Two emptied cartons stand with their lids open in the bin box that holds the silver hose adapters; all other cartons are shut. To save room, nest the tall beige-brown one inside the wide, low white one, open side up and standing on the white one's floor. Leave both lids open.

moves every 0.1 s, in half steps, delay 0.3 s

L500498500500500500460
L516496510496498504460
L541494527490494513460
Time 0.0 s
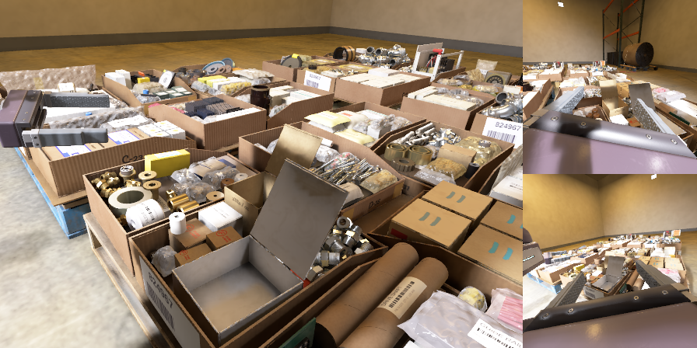C528 R482536253525507597596489476110e460468189 L433552395594507533531521407110e367483375

L565490540483492520460
L581486547479488524460
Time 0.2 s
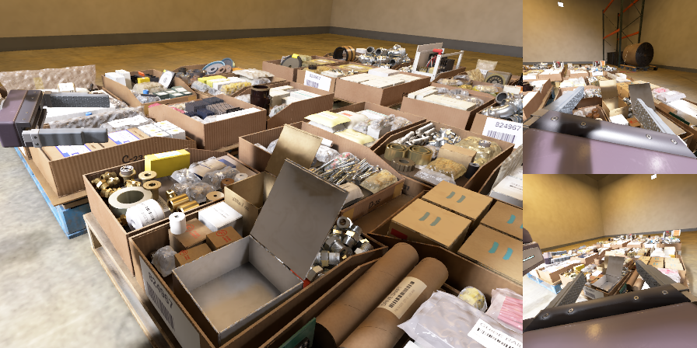C528 R482536253525507597596489476110e460468189 L433551396594507533531521407110e367483375

L588482548476484524460
L590480545476482524488
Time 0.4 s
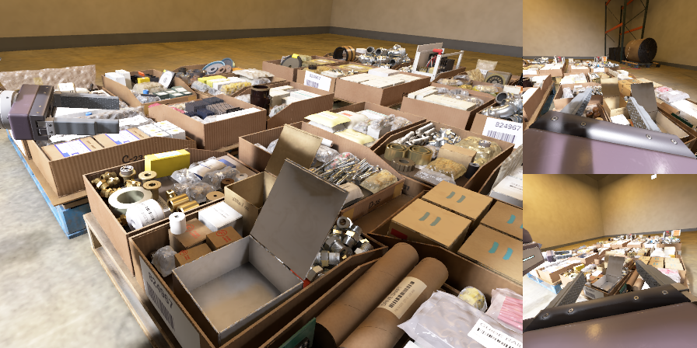C528 R482536253525507597596489476110e460468190 L438551399593514535532518407070e372480377

L592478544479480521500
L593476540480478520500
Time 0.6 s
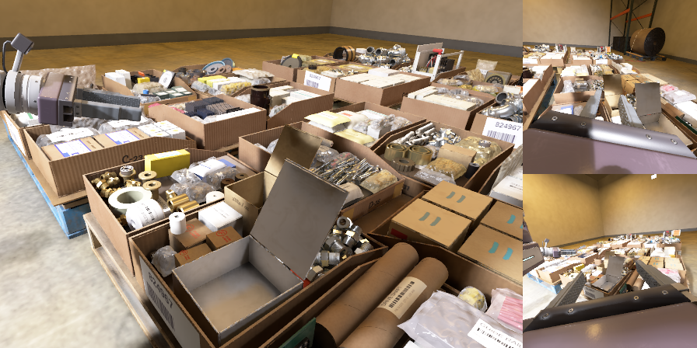C528 R482536253525507597596489476110e460468190 L447549404589525537535514407028e382471380

L593474537482476518500
L595472533484474516500
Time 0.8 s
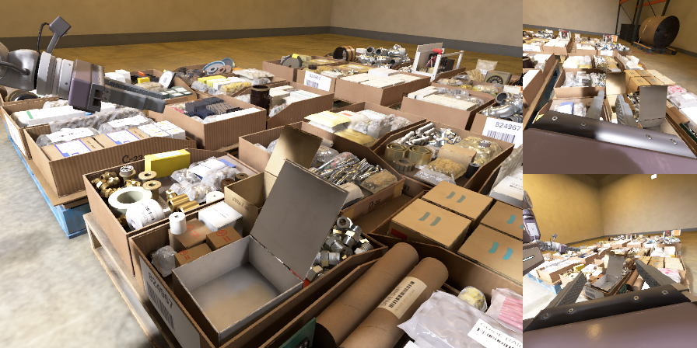C528 R482536253525507597596489476110e460468190 L457548409584536540539509409026e396462380

L593470528486474514500
L589468524487474513500
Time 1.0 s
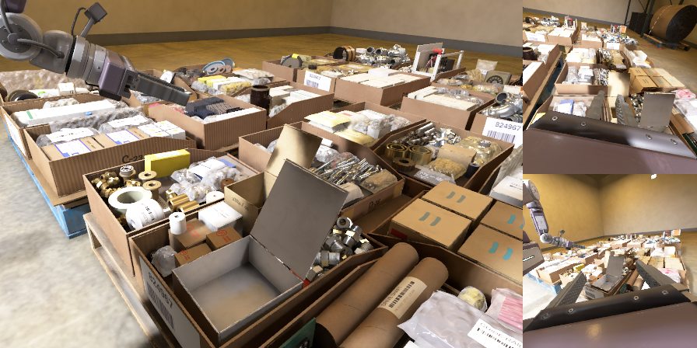C528 R482536253525507596596489476110e460468190 L467545413578545543546505411026e409454376

L578468519487476510500
L562474511490480507500
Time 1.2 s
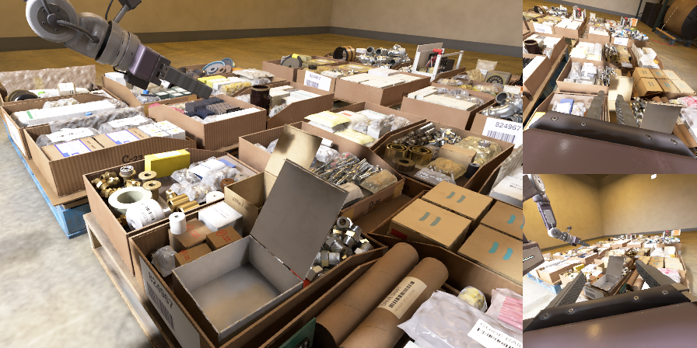C528 R482536253525507596596489476110e460468190 L477543417572551547554503416026e420448370

L540482506494488503500
L516490501
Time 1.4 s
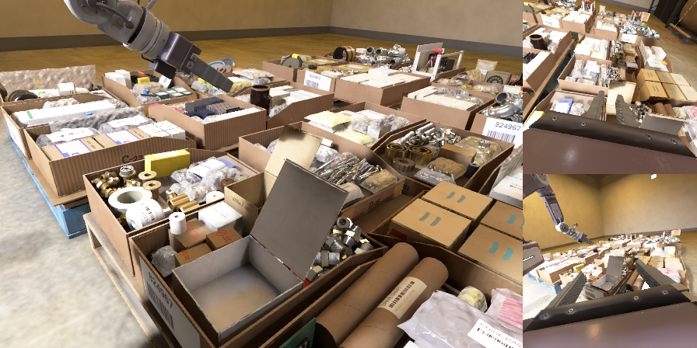C528 R482536253525507597596489476110e460468190 L486540419565557551561502421026e428444363

hold
L500496500500500500500
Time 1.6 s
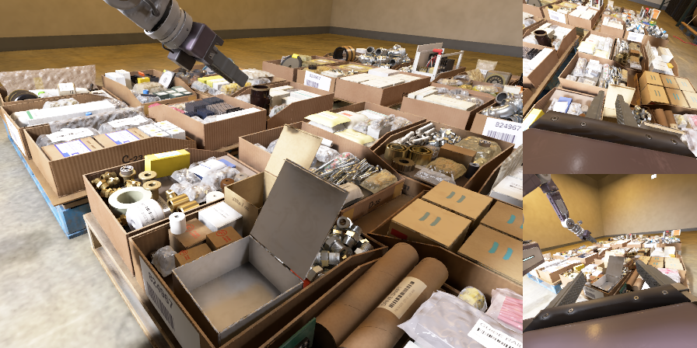C528 R482536253525507597596489476110e460468190 L492538420560560553566501425026e432442358

L500498500
hold
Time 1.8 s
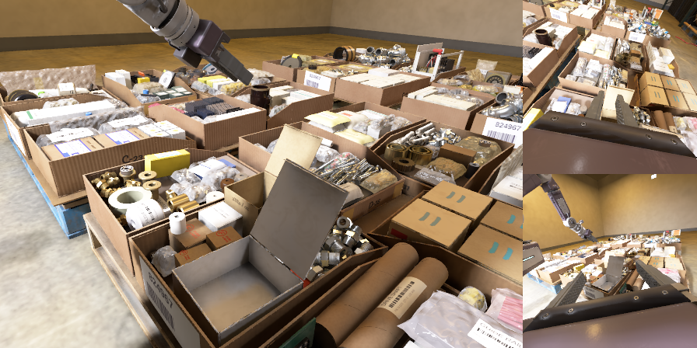C528 R482536253525507597596489476110e460468190 L493537420560560553566500425026e434441357

hold
hold
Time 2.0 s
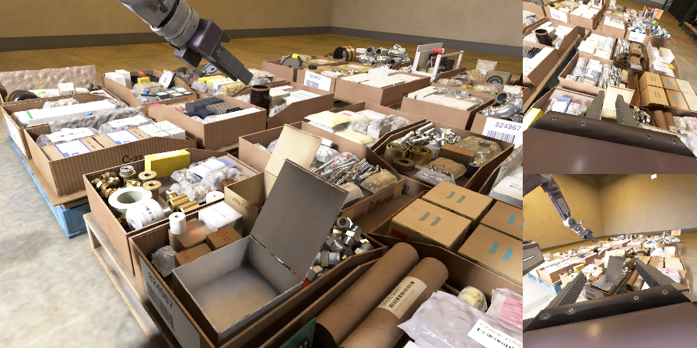C528 R482536253525507597596489476110e460468189 L493537420560560553566500425026e434441357

L497496500
hold
L499496499
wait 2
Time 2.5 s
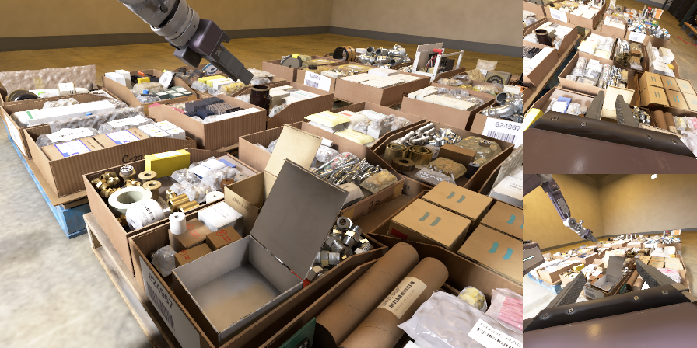C528 R482536253525507597596489476110e460468190 L493537420560560553566500425026e434441357

hold
R499502499 L499500499
R499510499e500512500 L499508499e500510500
R499520499e500522500 L497520500e499522499
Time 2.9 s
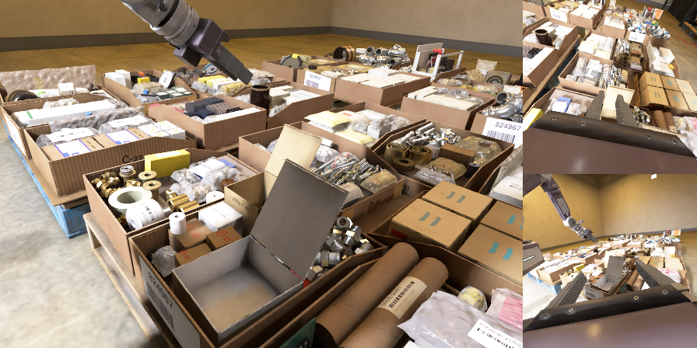C528 R482536253525507597596489476110e460468190 L493537420560560553566500425026e433441357

R500532500e499532501 L499532501e499534499
R500540500e500542500 L500540500e500542500
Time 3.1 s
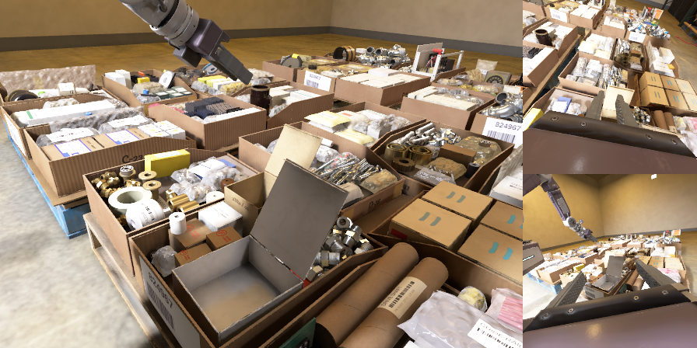C528 R482537253525507597596489476110e460468189 L493537420560560553566500425026e433441357

R500550500e501552499 L499550499e503548503
R499552499e503554497 L499552499e504550504
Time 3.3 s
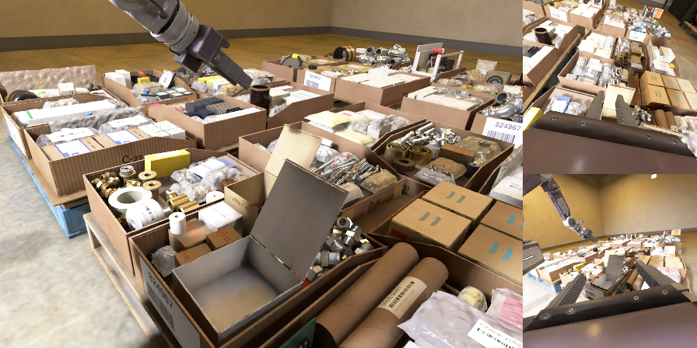C528 R482540253525507597596489476110e460471189 L492540420560560553566500425026e433444357

R499546499e501548499 L499546499e501546501
R499544499e500544500 L500542500e501544501
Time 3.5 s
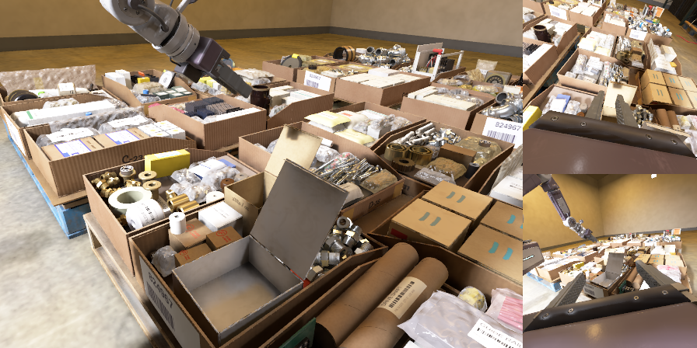C528 R482545253525507597596489476110e460475189 L493545420560560553566500425026e434448357

R500540500e500542500 L500538500e500542500
R500540500e500542500 L500540500e500542500
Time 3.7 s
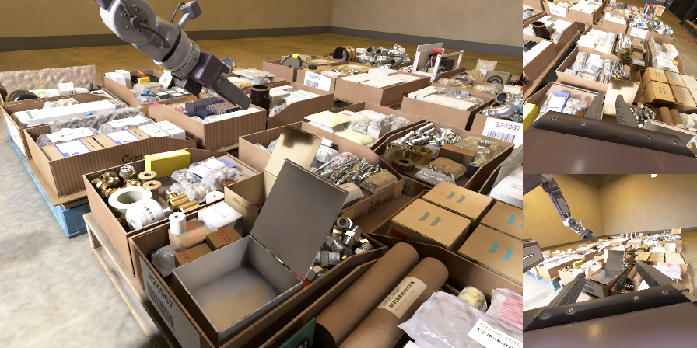C528 R482550253525507597596489476110e460481189 L492551420560560553566500425026e434453358

R500542500e500542500 L499540499e500542500
R499540499e500542500 L499540499e500542500
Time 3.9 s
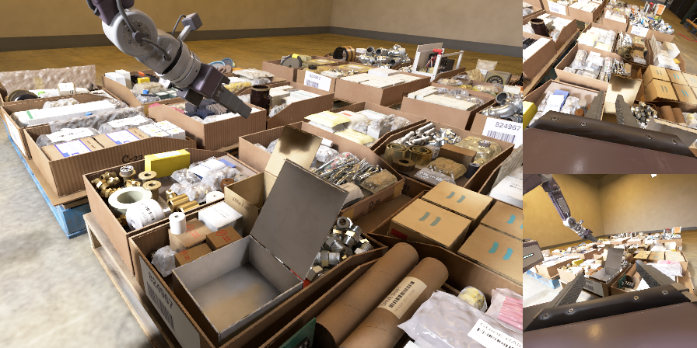C528 R482555253525507597596489476110e460486189 L492556420560560553566500425026e434458358

R499540499e500540500 L499540499e500542500
R499538499e500540500 L500536500e499540499
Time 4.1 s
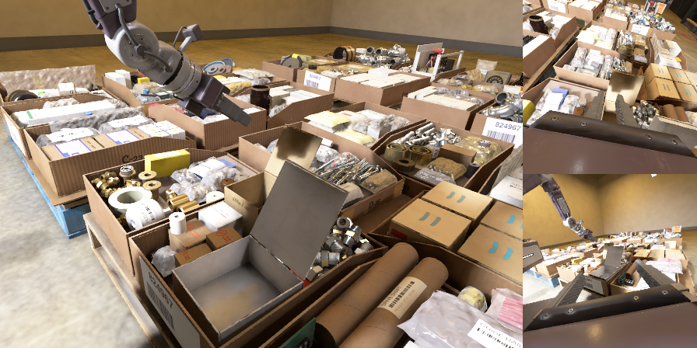C528 R482560253525507597596489476110e460490189 L493560420560560553566500425026e434463358

R500538500e500540500 L500538500e499540499
R499538501e500540500 L500538500e499540499
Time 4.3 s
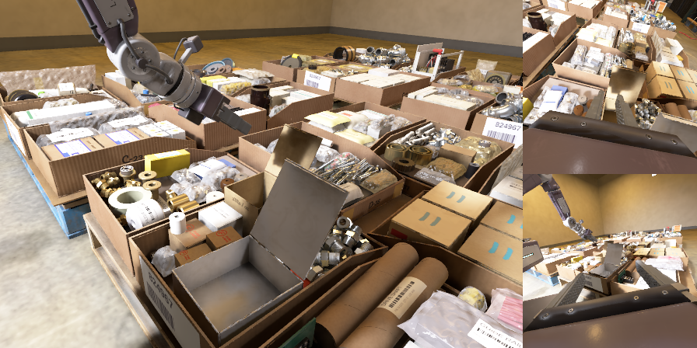C528 R482564253525507597596489476110e460495189 L492564420560560553566500425026e434467358

R499542501e500544500 L499542499e500542500
R499540499e500542500 L499538499e499540499
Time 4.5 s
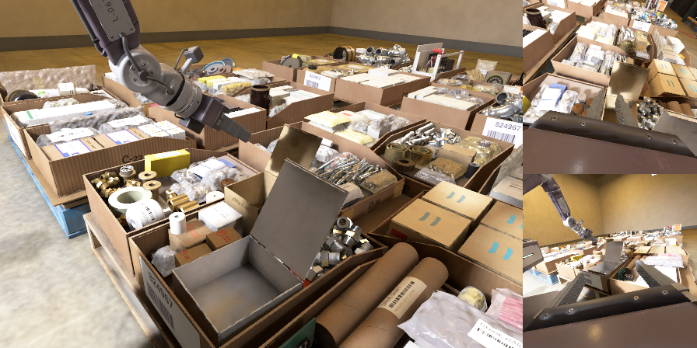C528 R482568253525507597596489476110e460499189 L493569420560560553566500425026e434471358

R499540499e500542500 L499540499e500542500
R500540500e500540500 L499538501e500542500
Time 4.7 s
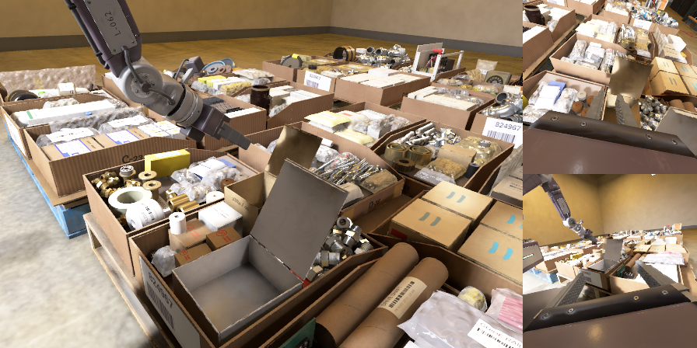C528 R482573253525507597596489476110e460503189 L493573420560560553566500425026e434476358

R500540500e500542500 L499540501e500542500
R500534500e499536501 L500534500e499538496
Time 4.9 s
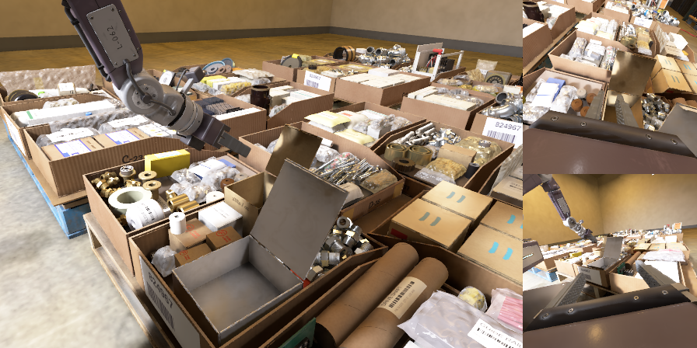C528 R482577253525507597596489476110e460508189 L493578420560560553566500425026e434480358

R499524499e496526501 L499524499e496530493
R499514499e497516500 L499512499e497518494
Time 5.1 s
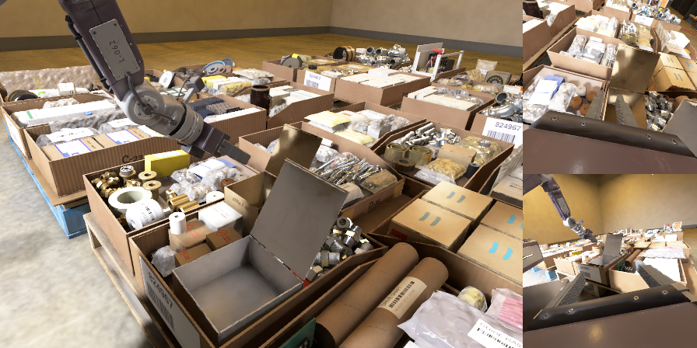C528 R482582253525507597596489476110e460512189 L492582420560560553566500425026e434485358

hold
hold
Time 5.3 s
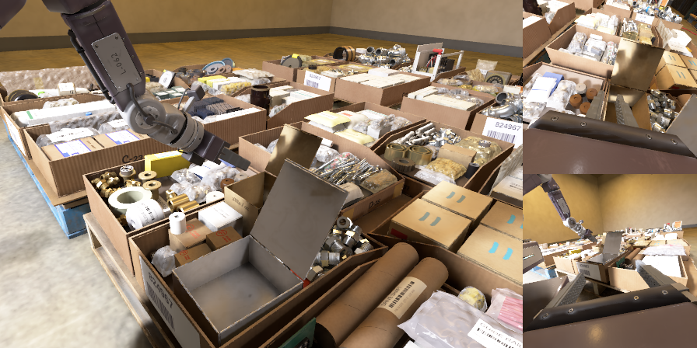C528 R482585253525507597596489476110e460516189 L493586420560560553566500425026e434489358

R500500500
hold
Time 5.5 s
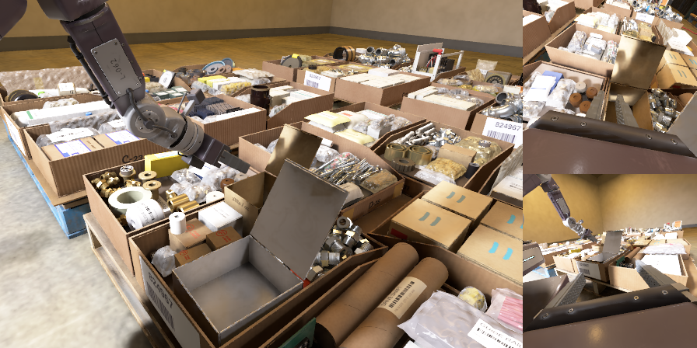C528 R482586253525507597596489476110e460518189 L492587420560560553566500425026e433491357

hold
L511522511500500500497
L521548521
L525560526
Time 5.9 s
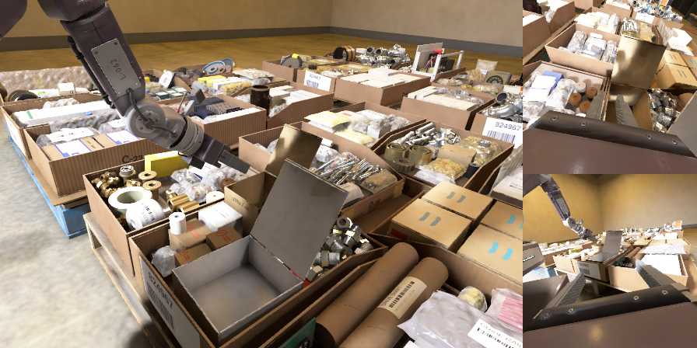C528 R482586253525507597596489476110e460518189 L492587420560560553566500425026e433491357

L524554524501498499497
L518542518
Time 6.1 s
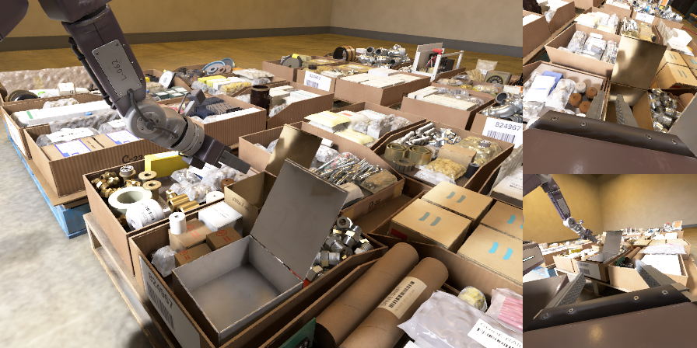C528 R482586253525507597596489476110e460518189 L493588421560560553566500425026e434493358

L514528511500500500497
L507514504
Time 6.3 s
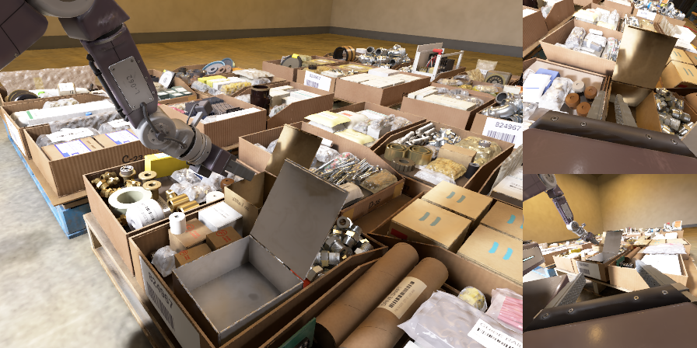C528 R482586253525507597596489476110e460518189 L496595424560560553566500425023e437498362

L501504501500500500497
hold
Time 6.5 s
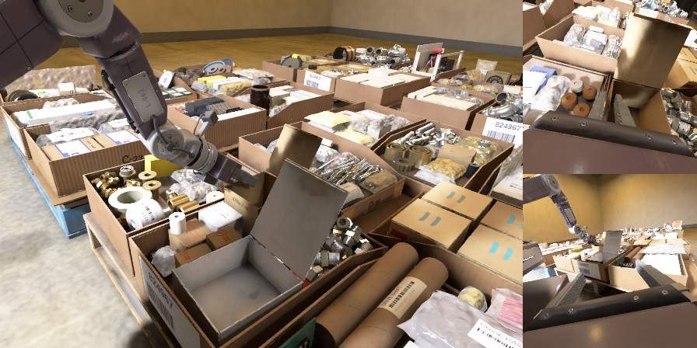C528 R482586253525507597596489476110e460518189 L498600426559560554567500426020e440503364

L500496500500500500497
hold
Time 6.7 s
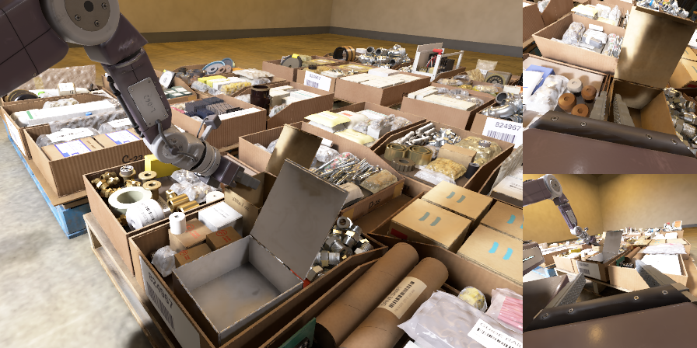C528 R482586253525507597596489476110e460518189 L499602427559560553567500425017e441505365

L500498500501500499497
hold
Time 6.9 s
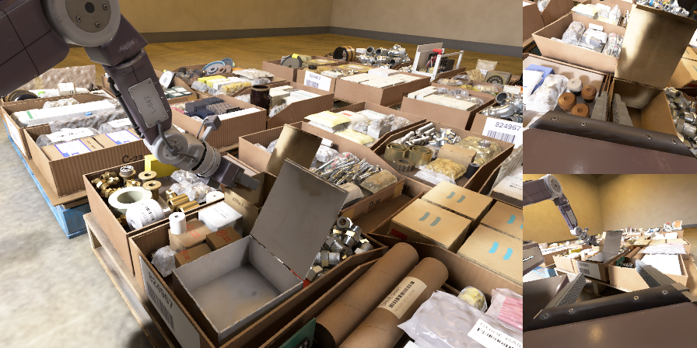C528 R482586253525507597596489476110e460518189 L499602427559560553567500425014e441505365

L499498499500500500497
hold
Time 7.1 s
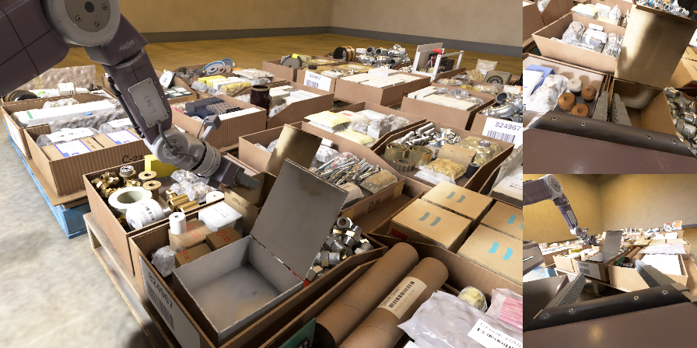C528 R482586253525507597596489476110e460518189 L499602427559560553567500425011e441505365

L499488499
L500472500
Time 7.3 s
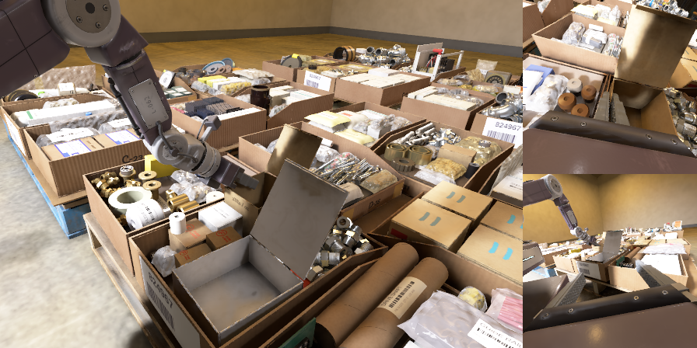C528 R482586253525507597596489476110e460518189 L499602427560560554567500425007e441505365

L500450500
L500430500
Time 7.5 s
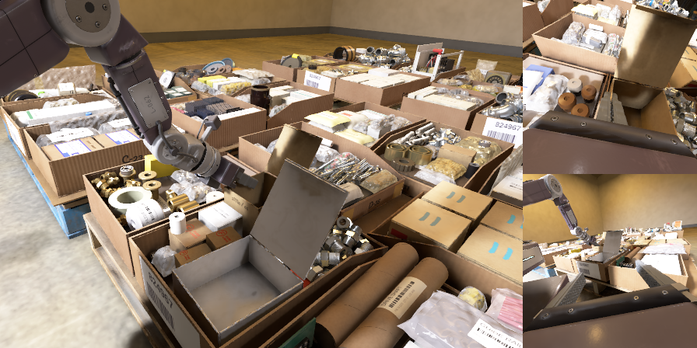C528 R482586253525507597596489476110e460518189 L499602427559560553567500425002e441505365

L500416500
L500412500
